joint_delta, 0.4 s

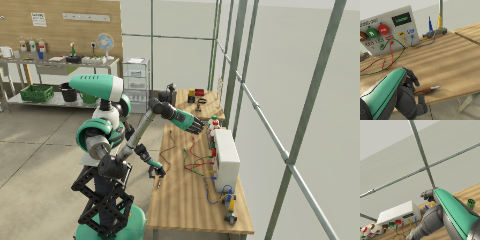R joints 92 60 -33 91 -94 89 -102, 522 -287 583, 27 78 -57, 89 -43 -17, 96, tips 15 -12 123, 21 106 124, 4 106 125, -13 107 122, -28 104 102. L joints 15 20 -62 122 -13 -81 82, 340 -68 36, 6 -36 -93, -99 -15 0, 13, tips 17 -27 106, 17 -67 107, 6 -44 74, -10 -40 66, -21 -39 60. Torso joints 290. Base. Camera 479 -1323 1111, -1 89 -45, 100 3 5

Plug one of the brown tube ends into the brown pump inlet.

R500501500500500500500500 L532526505437589619425492t501498500i500502500m500500500r500500500l500500500 B500500500
